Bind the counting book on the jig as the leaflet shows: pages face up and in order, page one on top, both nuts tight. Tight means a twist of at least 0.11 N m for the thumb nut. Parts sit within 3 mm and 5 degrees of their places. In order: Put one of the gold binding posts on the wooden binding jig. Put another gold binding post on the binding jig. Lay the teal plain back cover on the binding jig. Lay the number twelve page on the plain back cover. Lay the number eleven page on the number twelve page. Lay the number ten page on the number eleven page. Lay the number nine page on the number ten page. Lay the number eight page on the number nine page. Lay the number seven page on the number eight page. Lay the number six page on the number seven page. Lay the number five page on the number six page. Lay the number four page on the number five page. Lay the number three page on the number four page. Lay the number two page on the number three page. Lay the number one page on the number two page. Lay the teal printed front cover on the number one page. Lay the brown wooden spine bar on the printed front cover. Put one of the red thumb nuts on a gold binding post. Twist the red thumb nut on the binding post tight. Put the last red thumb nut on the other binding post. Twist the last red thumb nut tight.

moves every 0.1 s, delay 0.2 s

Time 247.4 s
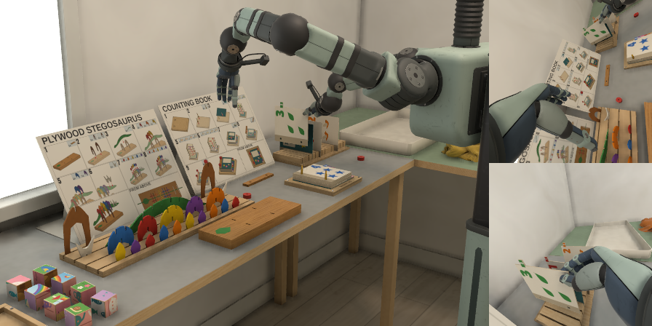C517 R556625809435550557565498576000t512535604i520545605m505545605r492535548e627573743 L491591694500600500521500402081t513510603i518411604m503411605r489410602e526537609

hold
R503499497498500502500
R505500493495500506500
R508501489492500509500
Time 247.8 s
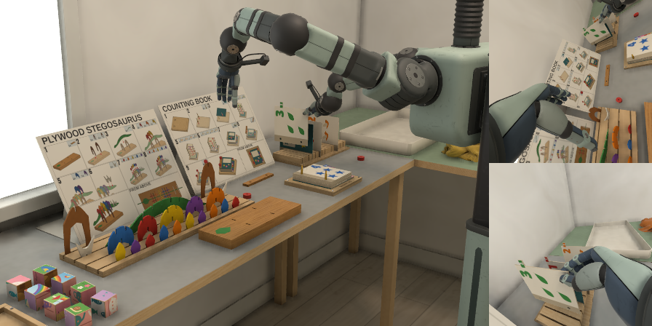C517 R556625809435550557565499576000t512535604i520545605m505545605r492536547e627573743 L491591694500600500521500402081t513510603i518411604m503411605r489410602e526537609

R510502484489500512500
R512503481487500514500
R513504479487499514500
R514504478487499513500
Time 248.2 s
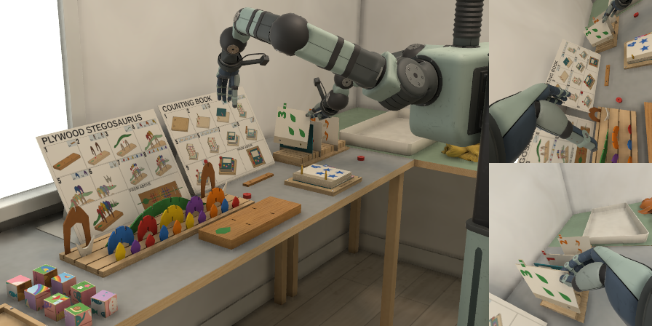C517 R559626803427547550564519575000t512535604i520545605m505545605r492536547e633571748 L491591694500600500521500402081t513510603i518411604m503411605r489410602e526537609

R515505476486499512500
R516506475485498512500t501516494i498491497
R516507475485498512500e532509514
R517508475485498512500
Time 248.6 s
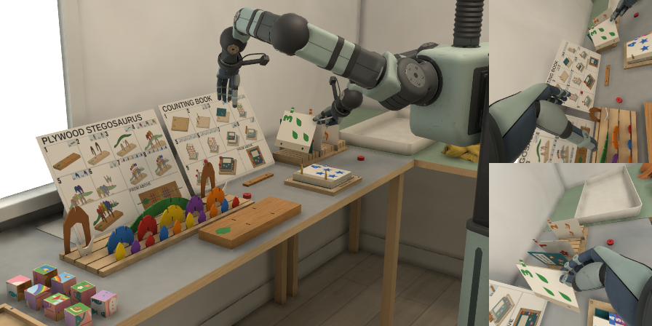C517 R564628793418541540556545569000t512535604i520545605m505545605r492536547e645571756 L491591694500600500521500402081t513510603i518411604m503411605r489410602e526537609

R517509475486497512500
R517510474486497512500
R518511474485498512500
R518511474485498512500
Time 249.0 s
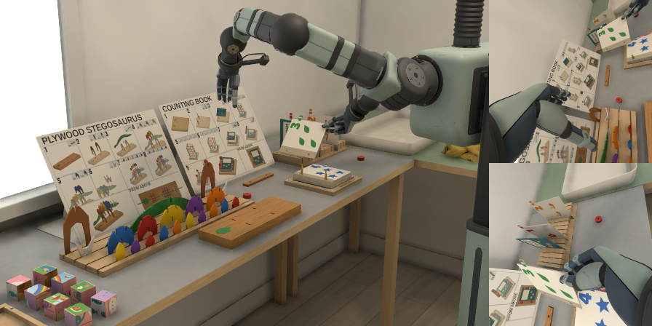C517 R571632781410532529543569558000t512534605i520544605m505545605r492536547e660574761 L491591695500600500521500402081t513510603i518411604m503411605r489410602e526537609

R518512475485498512500
R518513475485498512500
R517514475485498512500
R516515475485498512500
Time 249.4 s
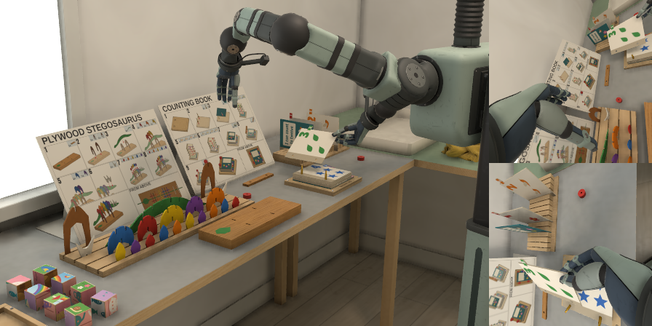C517 R578638770404521520528587541000t512534605i520544605m505545605r492536547e675579762 L491591694500600500521500402081t513510603i518411604m503411605r489410602e526537609

R516515476486499512500
R514513481488499511500
R511510485490500508500
R507506491494500505500
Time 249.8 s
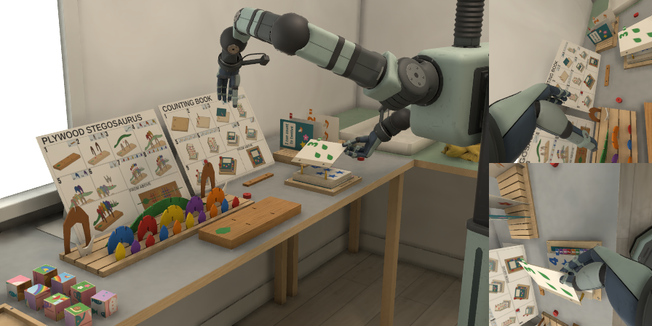C517 R584644759401507515511597522000t512534605i520544605m505545605r492536547e688586760 L491591694500600500521500402081t513510603i518411604m503411605r489410602e526537609

hold
hold
R501499500
hold
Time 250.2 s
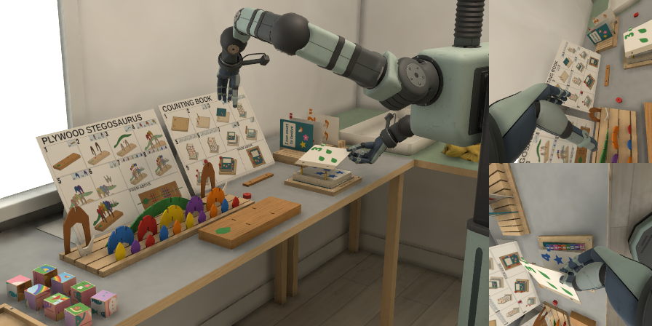C517 R586646756401502515504599514000t512534605i520544605m505545605r492536547e692589758 L491591695500600500521500402081t513510603i518411604m503411605r489410602e526537609

R501501499499500503500
R500505499496500506500
R500508499495500507500
R500508499495500507500t503517493e503513495
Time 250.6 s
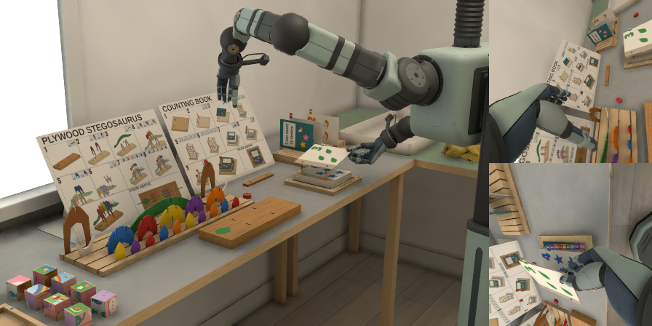C517 R586647756401501515503599514000t512534605i520544605m505545605r492536547e693590758 L491591695500600500521500402081t513510603i518411604m503411605r489410602e526537609

R500506499497500506500
R501503500
hold
hold
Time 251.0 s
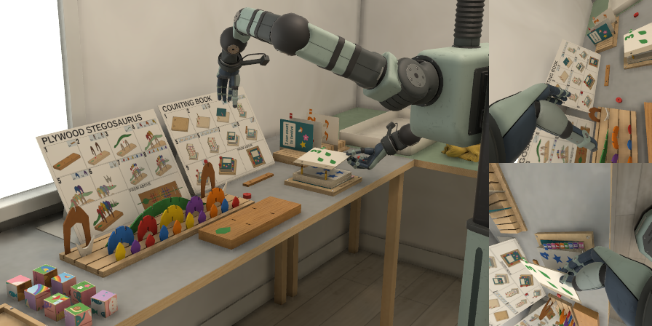C517 R586650756401491515492599507000t512534605i520544605m505545605r492536547e694594756 L491591695500600500521500402081t513510603i518411604m503411605r489410602e526538609

hold
R501499499
hold
R500499499
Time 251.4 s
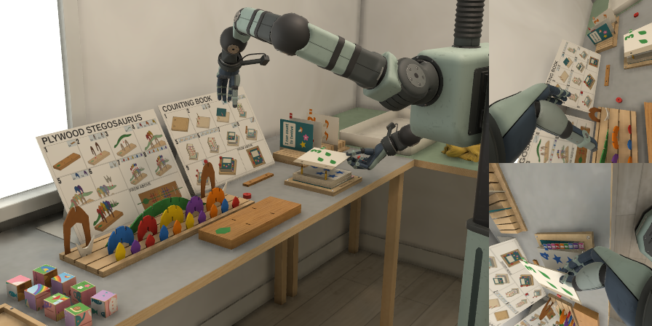C517 R586650756401491515492599507000t512534605i520544605m505545605r492536547e694595756 L491591695500600500521500402081t513510603i518411604m503411605r489410602e526538609

hold
hold
hold
R501502500500500501500
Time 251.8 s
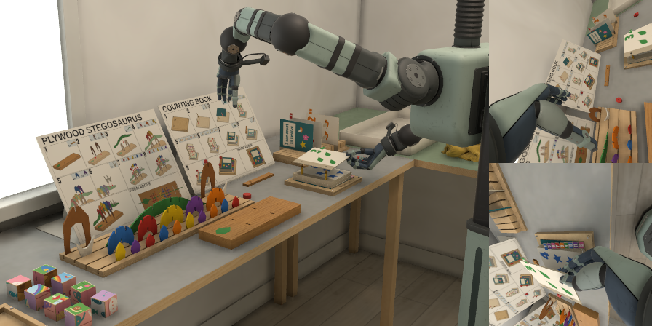C517 R585650755401491515492599507000t512534605i520544605m505545605r492536547e694595756 L491591695500600500521500402081t513510603i518411604m503411605r489410602e526538609

R502505500
R502505499
R501504500
R501504500
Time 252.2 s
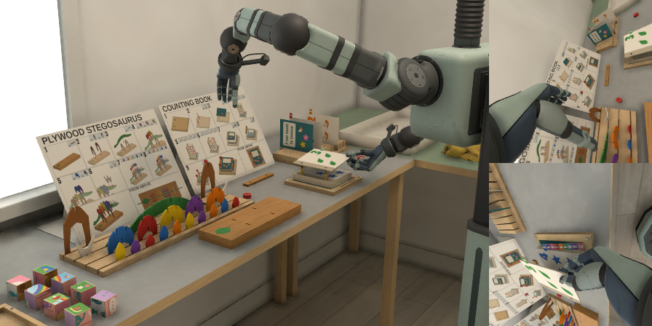C517 R586651755402491515492599507000t512534605i520544605m505545605r492536547e694595756 L491591695500600500521500402081t513510603i518411604m503411605r489410602e526538609

R501504500
R501505499
R501506499
R501507499
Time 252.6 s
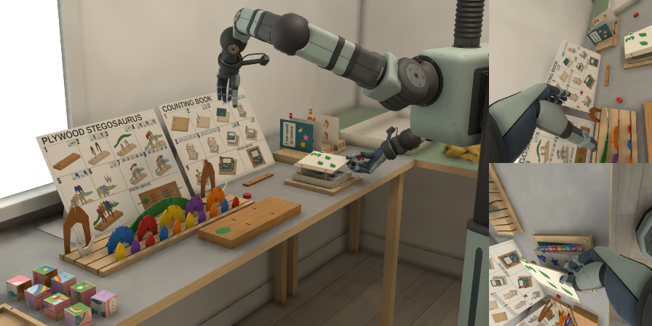C517 R586653756402491515492599507000t512534605i520544605m505545605r492536547e693596755 L491591695500600500521500402081t513510603i518411604m503411605r489410602e526538609

R501507500501500500500
R501504500
hold
R501500499i498491496
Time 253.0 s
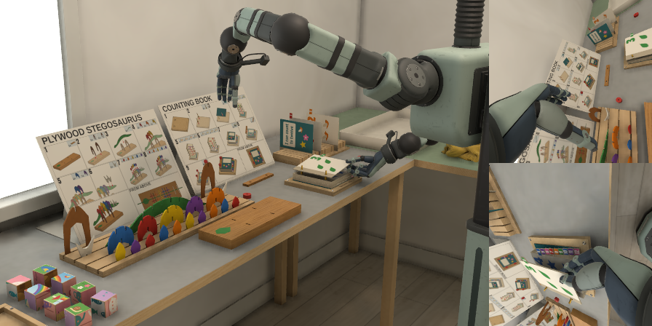C517 R586656756401491514492599508000t512534605i520544605m505545605r492536547e692598755 L491591695500600500521500402081t513510603i518411604m503411605r489410602e526538609

hold
hold
hold
R501500500
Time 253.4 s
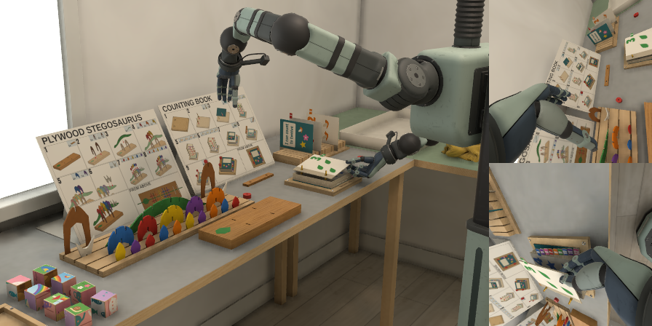C517 R586657755401491514492599508000t512534605i521543605m505545605r492536547e692598755 L491591694500600500521500402081t513510603i518411604m503411605r489410602e526538609

hold
Rm500494498
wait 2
R500497499505500493500t501509497i498496498m500497498
R498494497509500486500t499500500i499500500m500500499
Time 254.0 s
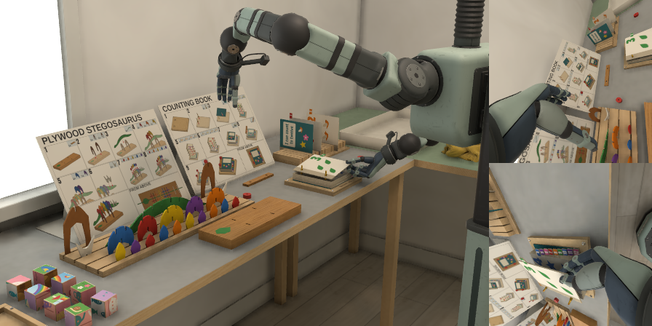C517 R586657755401491514492599508000t512534605i521543605m505545605r492536547e692598755 L491591694500600500521500402081t513510603i518411604m503411605r489410602e526538609

R498494497505500484500t500499500i500501500m500501500
R500497498499502484500
R500499499496503484500t500500499i501501500m500501500
R500500499495502484500t500499500i500501500m500502500
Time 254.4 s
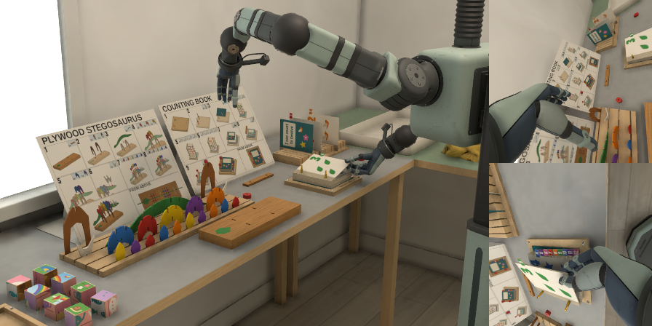C517 R585656755402509515512598515001t512532605i521544605m505546605r492536547e688594757 L491591695500600500521500402081t513510603i518411604m503411605r489410602e526538610

R501500500495502484500t500497500i500503500m499504500
R502501501495502485500m499503500e475492502
R506503502494502490500m500501500
R512505504494501497500m500499500
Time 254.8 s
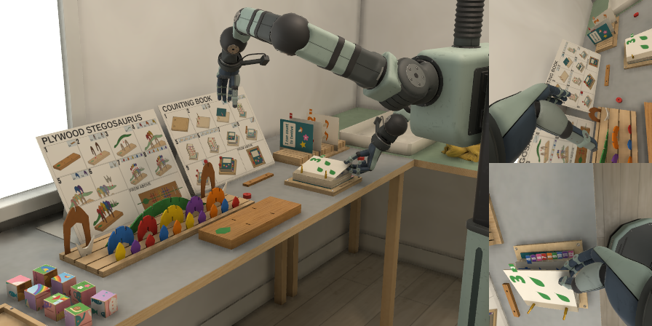C517 R585657755407533517535594507005t512530605i521547605m505549605r492536547e679587760 L491591695500600500521500402081t513510603i518411604m503411605r489410602e526538609

R519505506495500501500
R522503507496500502500
R520495511501499500500
R515487515505498497500i500501500r500499504
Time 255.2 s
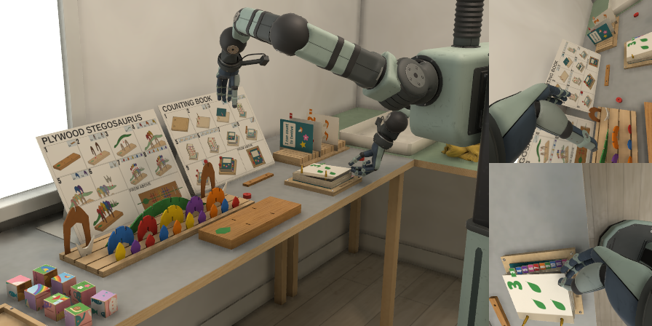C517 R591659757409539515539592498007t512529605i521548605m505549605r492536547e681586760 L491591694500600500521500402081t513510603i518411604m503411605r489410602e526537609

R508484521510498494500t501500500i499501500m501500500r500498505
R503484527514497492500m501501500r500498506
R501485530516496491500r500499504
R501485532516495491500r500500503
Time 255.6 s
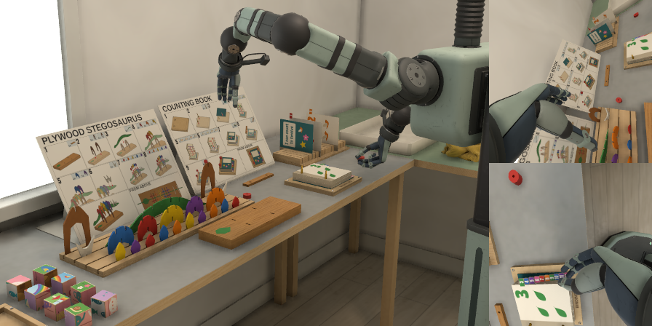C517 R596655763411541517543590506007t512529605i521549605m505548605r492535550e686582761 L491591694500600500521500402081t513510603i518411604m503411605r489410602e526537609

R500486533516495492500
R500486534516495492500
R500488535516495492500r500500501
R499488536516495492500e490497500
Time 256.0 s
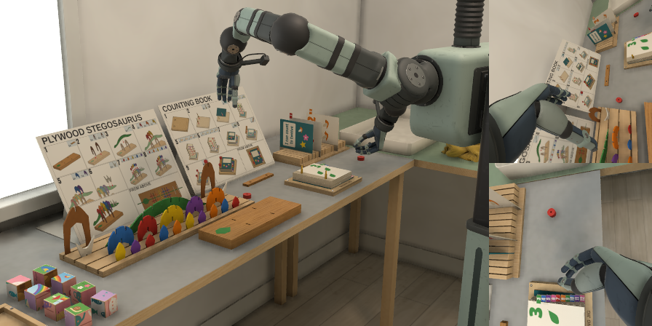C517 R596648780416549522554578533007t513529605i520549605m506549605r492534555e681576762 L491591695500600500521500402081t513510603i518411604m503411605r489410602e526537609

R499490536516495492500e490497500
R501491537516496493500
R501490537517496493500
R501492536517496492500
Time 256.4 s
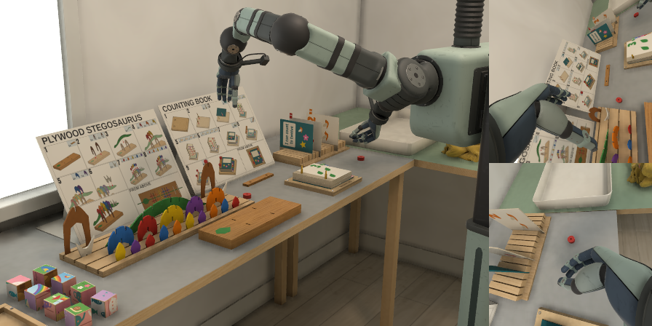C517 R596643796421554528559560554007t513529605i520549605m506549605r492534556e677573763 L491591695500600500521500402081t513510603i518411604m503411605r489410602e526538609

R501492537517497492500
R502493537516497493500
R504494536516498493500
R505495534517499493500
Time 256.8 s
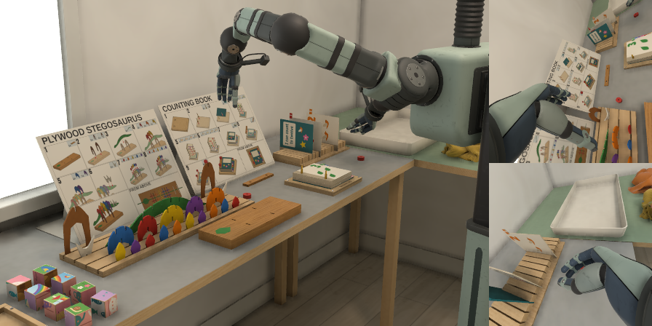C517 R597640811425555536562540568007t513529605i520549605m506549605r492534556e672570763 L491591694500600500521500402081t513510603i518411604m503411605r489410602e526537609

R506496533517500493500
R506498529516500493500
R506499523513501495500
R506499515510501497500
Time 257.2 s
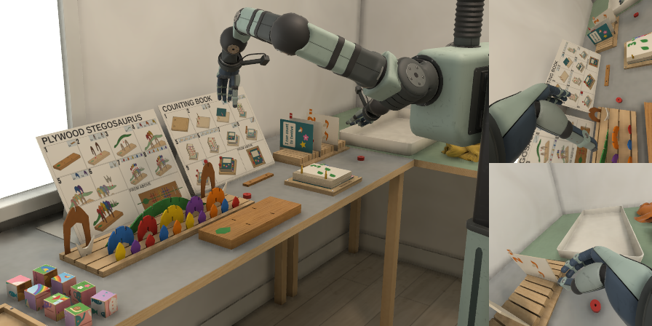C517 R599638827430553548563514576007t513529605i520549605m506549605r492534556e668571762 L491591695500600500521500402081t513510603i518411604m503411605r489410602e526537609

R504499507505501498500
hold
hold
hold
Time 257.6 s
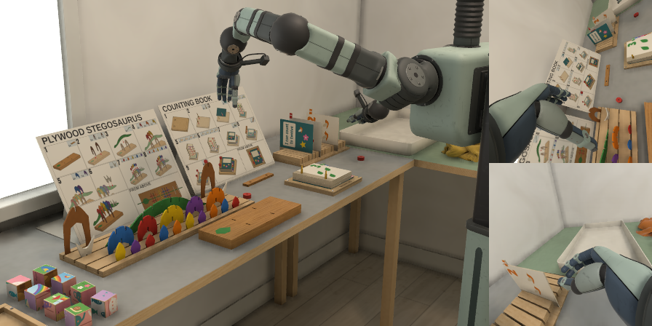C517 R601638835434550556564498577007t513529605i520549605m506549605r492534556e664573761 L491591695500600500521500402081t513510603i518411604m503411605r489410602e526537609

R497503502
R493506505
R492505506
R493504505
R491502507
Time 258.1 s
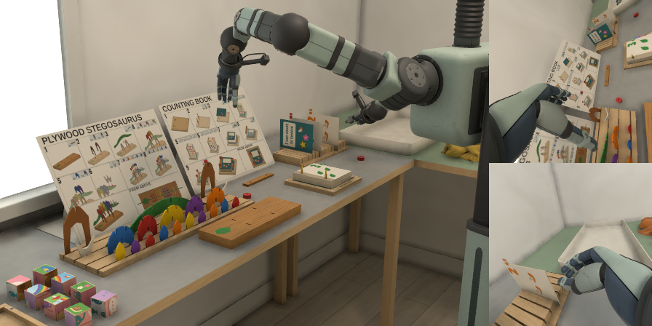C517 R599639836434550556564498577007t513529605i520549605m506549605r492534556e661574761 L491591694500600500521500402081t513510603i518411604m503411605r489410602e526537609

R489500509
R490499508
R493499506
R495500505
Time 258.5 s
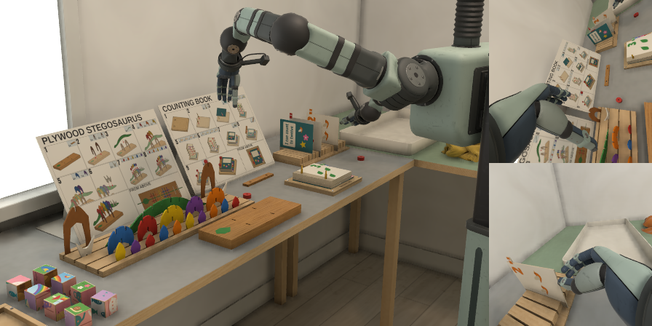C517 R594640840434550556564499577007t513529605i520549605m506549605r492534556e655578759 L491591695500600500521500402081t513510603i518411604m503411605r489410602e526537609

R496499504
R496499504
R497499503
R499499501
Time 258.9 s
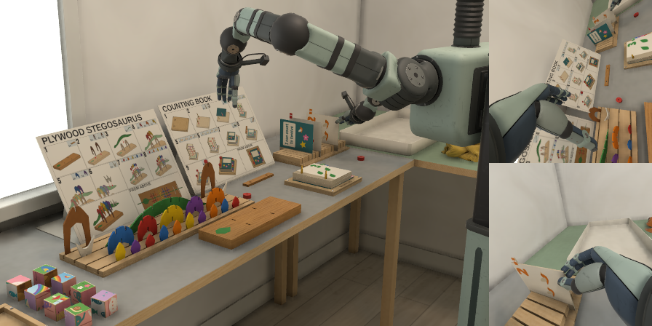C517 R591640843434550556564498577007t513529605i520549605m506549605r492534556e651581757 L491591695500600500521500402081t513510603i518411604m503411605r489410602e526537609

hold
hold
hold
hold
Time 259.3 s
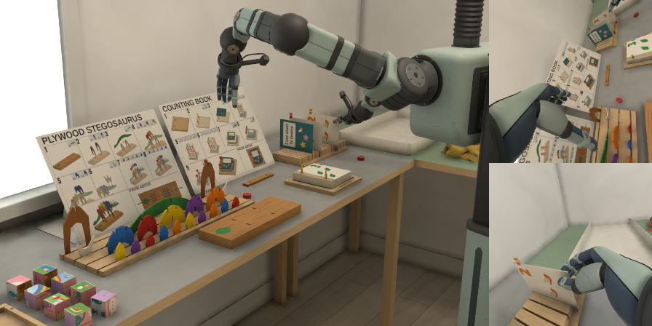C517 R589640844434550556564498577007t513529605i520549605m506549605r492534556e648582756 L491591694500600500521500402081t513510603i518411604m503411605r489410602e526537609

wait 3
R502498499t500505500i500497500m500497500
Rt500506499i500495500m500495500
R502499499t500506499
Rt500503500i500495500m500495500
Rt500505498i499498499m500499499
Rt501511496i498496498m499497498r500500498
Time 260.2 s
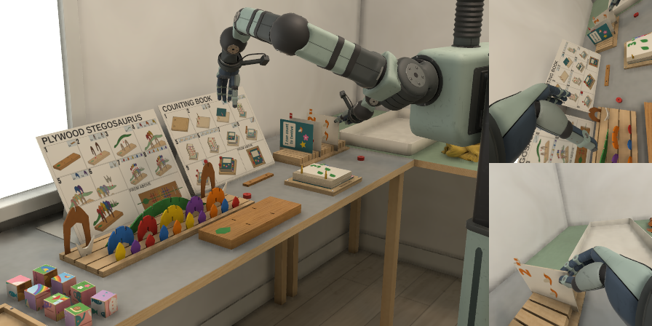C517 R590640844434550556564498577000t513533605i520546606m506546605r492534556e649582756 L491591694500600500521500402081t513510603i518411604m503411605r489410602e526537609

Rt502518492i498494496m499494496
Ri498492496m499493496r500500497
R502497499
R502492499t502515494r500500498
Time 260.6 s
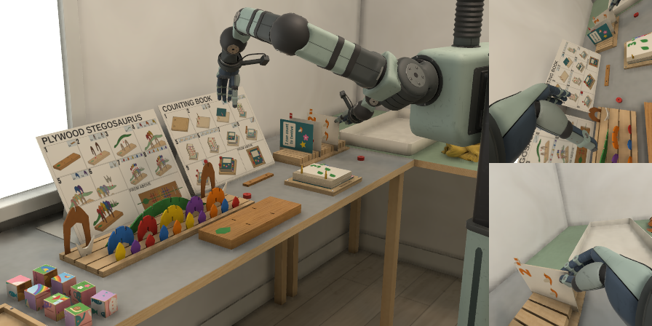C517 R590640844434550556564498577000t513535604i520545605m505545605r492534554e649582756 L491591694500600500521500402081t513510603i518411604m503411605r489410602e526537609

R502486500r500500498
R502480499r500500498
R502476499
R501474499r500500498
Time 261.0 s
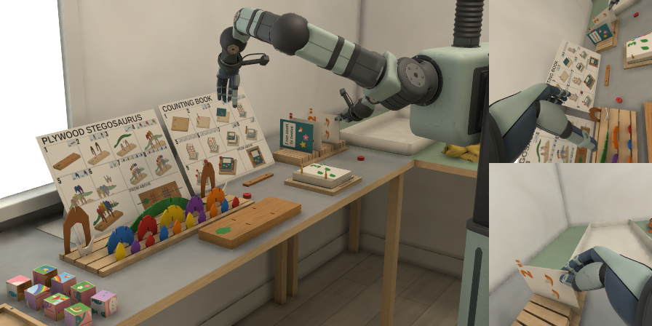C517 R590637844434550556564498577000t513535604i519545605m505545605r492534551e650580757 L491591695500600500521500402081t513510603i518411604m503411605r489410602e526537609

R501477500
R501483500
R501491499r500501498
R502496499
